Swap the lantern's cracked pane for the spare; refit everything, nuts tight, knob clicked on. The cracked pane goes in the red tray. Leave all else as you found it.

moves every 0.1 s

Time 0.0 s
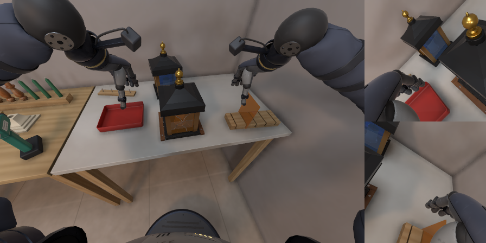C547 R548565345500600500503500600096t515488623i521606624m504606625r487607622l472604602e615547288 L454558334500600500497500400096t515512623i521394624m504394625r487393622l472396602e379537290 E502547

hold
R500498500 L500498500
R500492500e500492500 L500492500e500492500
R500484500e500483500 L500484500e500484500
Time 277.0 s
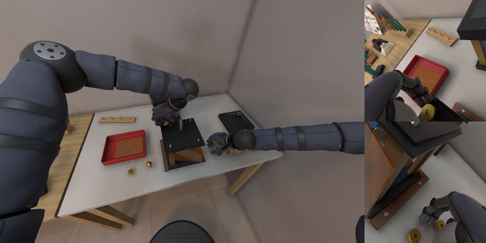C545 R538638337500600500455500589037t514521624i524573625m507572625r490540566l479540560e616553289 L477603350501600500599499489030t515476624i524431626m506431626r490460566l479461560e437526312 E500545

L501500500500449500500m500506500e520516506
L501501500500465500500t500494500
L499500500500486500500t500491498i500505499m500504499r500500499l500500499
Lt501484495i499509497m499507497r500500497l500500497
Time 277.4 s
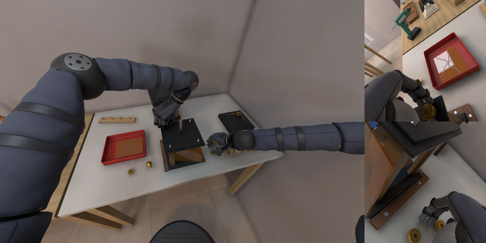C545 R538638337500600500454500589037t514521624i524573625m507572625r490540566l479540560e615553288 L477604350500600500592500539021t515472625i524436626m507436626r490460566l479461560e442531314 E500545

Lt502484495l501500497
L500500499500502500500t501489497i499505498m500504498r500500497
L500499499500517500500t501490498r500500497l501499497
L499499499500538500500t501490497
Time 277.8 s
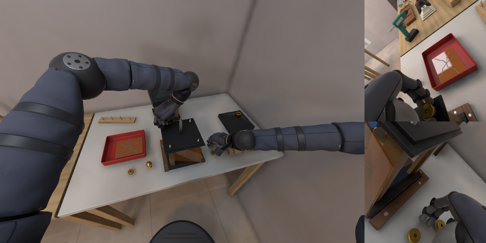C545 R538638337500600500454500589037t514521624i524573625m507572625r490540566l479540560e615553288 L477604350500600500593500536019t515471624i524437625m506437625r490460562l479461557e441530314 E500545

L499499500500550500500r500500497l500500498e483480493
L499499500500553500500r500500497l500500498
L499499500500553500500t500488496i499506498m500504498l500500498
L500499500500552500500t500485496i499507498m500505498r500499498l500499498e461496493
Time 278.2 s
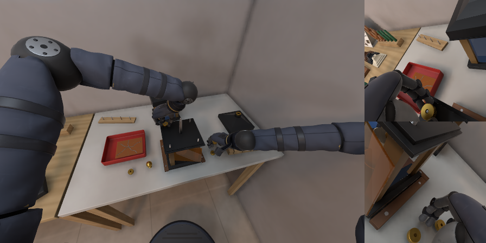C545 R538639337500600500454500589037t514521624i524573625m507572625r490540566l479540560e615553289 L477604350500600500590500456019t516471624i524437625m506437625r490460559l479460553e432523311 E500545

L500499500500552499500t500483495i499508498m499506498
L499499500500552499500t500482494i498510497m499507497l500499499
L499499500501553499500i498509497r499499499l500499499e455498485
L500499500501553500500t500483495
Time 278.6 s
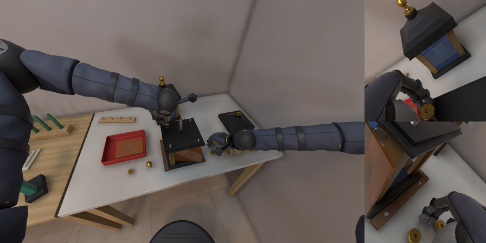C545 R538638337500600500454500589037t514521624i524573625m507572625r490540566l479540560e616553289 L477604350500600499533499406018t516470624i524437625m506438624r490459557l478459552e414523306 E500545

L500499500500552500500t499484496i499509498m500506498r500499499l500499499e454504481
L499499500500552499500t499485496r500498499
L499499500500547499500t499486496e467507483
L499500500500539499500t499490497i499507498m501505498
